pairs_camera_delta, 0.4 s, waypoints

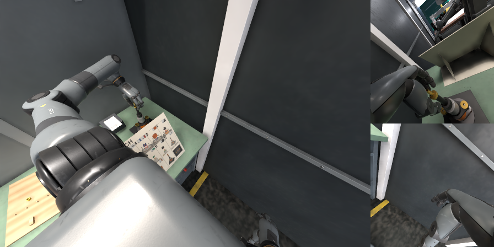R 305 459 543, -1 62 79, 64 -60 47, 96, tips 17 -13 122, 29 106 123, 6 107 125, -18 107 121. L -297 -106 736, 5 64 76, -91 -29 30, 38, tips 17 -20 123, 26 -74 125, 6 -74 124, -13 -40 66. Base. Head 40 52. Camera 1544, 0 -62 -78

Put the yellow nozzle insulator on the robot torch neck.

R: position x=+0 y=+0 z=+0 rotation rx=+0.1 ry=+0.0 rz=+0.0 thumb thumb_x=+0 thumb_y=+0 thumb_z=+0 index index_x=+0 index_y=+0 index_z=+0 middle middle_x=+0 middle_y=+0 middle_z=+0 ring ring_x=+0 ring_y=+0 ring_z=+0 | L: position x=+1 y=-38 z=-50 rotation rx=+2.0 ry=-2.2 rz=+1.8 grip=+1 thumb thumb_x=+0 thumb_y=+0 thumb_z=+0 index index_x=+0 index_y=+0 index_z=+0 middle middle_x=+0 middle_y=+0 middle_z=+0 ring ring_x=+0 ring_y=+0 ring_z=+0 | base forward=+0 left=+0 turn_left=+0.0
